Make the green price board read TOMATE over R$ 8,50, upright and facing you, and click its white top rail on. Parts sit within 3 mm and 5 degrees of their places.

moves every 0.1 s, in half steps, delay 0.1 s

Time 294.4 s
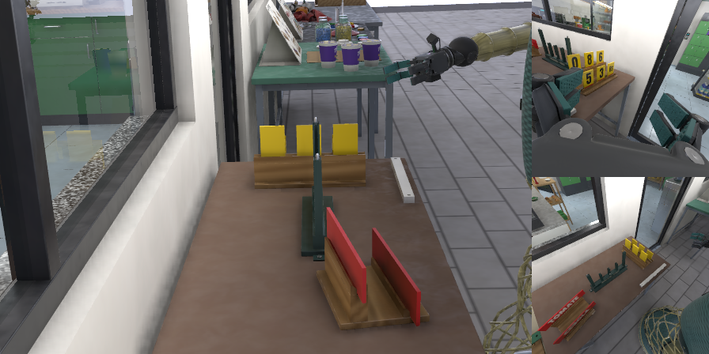C518 R588605775412519457459513590112e749585849

hold
B500500505
B500500517
R499500499 B500500534
R496500498 B500500548
R496500496 B500500559
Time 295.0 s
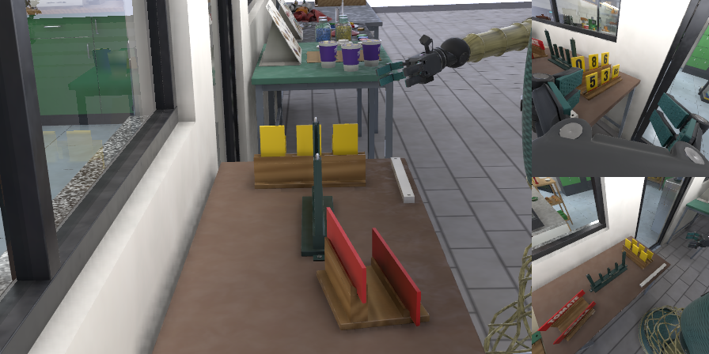C518 R581605767415519451452513587112e739585851

B500500566
B500500567
B500500564
B500500557
B500500544
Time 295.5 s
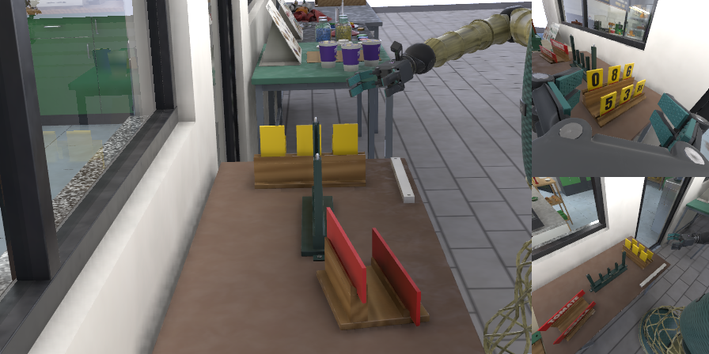C518 R561605737429519432433513573112e694584857

B500500529
R501498501 B500500513
R503498503
hold
hold
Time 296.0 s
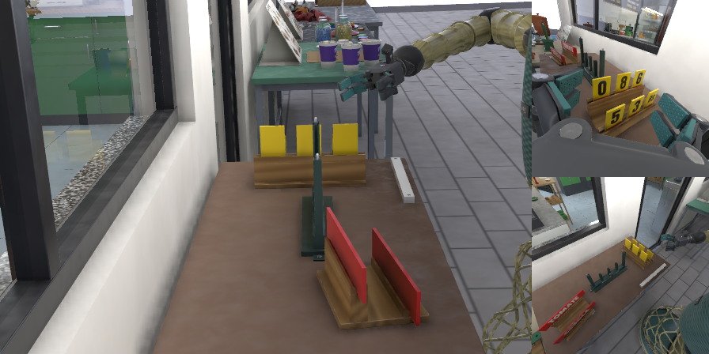C518 R557605728435519427428513568112e677585856

hold
R489492497504504496460 B500500500
R476486494510508491460
R461488492516512488460e437402495
R451494490519518486460
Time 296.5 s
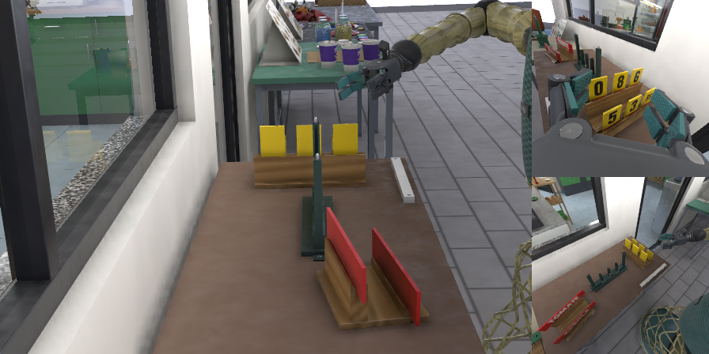C518 R553603727433525430431513571081e673578856

R445500490521520481460
R444502491520520480473
R445502490520520480500
R445504490520520480500
R445506490518520478500
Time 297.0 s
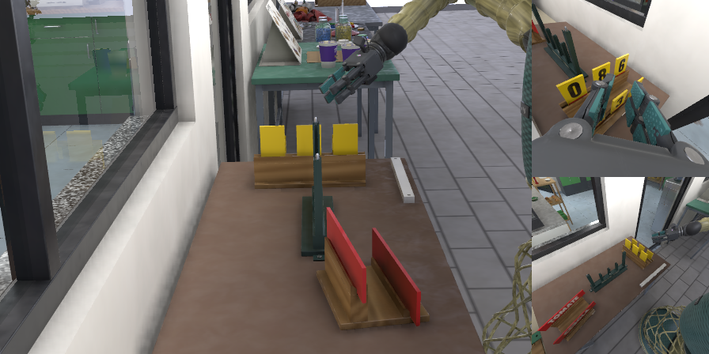C518 R538603725428549450447509584030e650548849

R445508490517522477500
R447508488517522477500
R447508488516522475500
R445510490514522474500
R445512493514522474500
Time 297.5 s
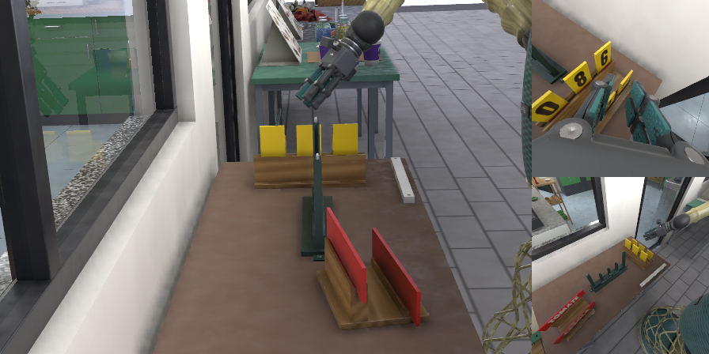C518 R523605722434570472467506594030e627520830

R445512493511522474500
R445512490511522474500
R445514490510522472500
R445516490509522474500
R450516491507522475500
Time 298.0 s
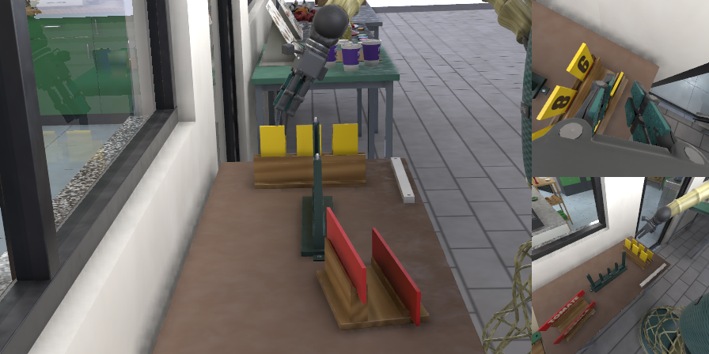C518 R508609719451587492488502599030e608503805

R455516492506520476500
R464516492502516482500
R472516493502512487500
R483514496500508492500
R490510498502504496500
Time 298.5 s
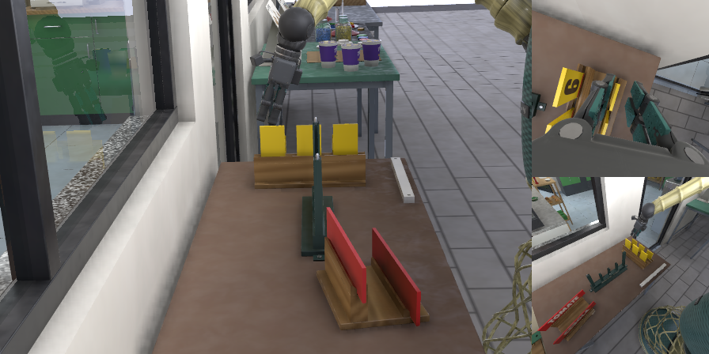C518 R497614717467594501503500600030e594504791

R496508498501502499500
R499506499
hold
hold
hold
R503514497499500499500
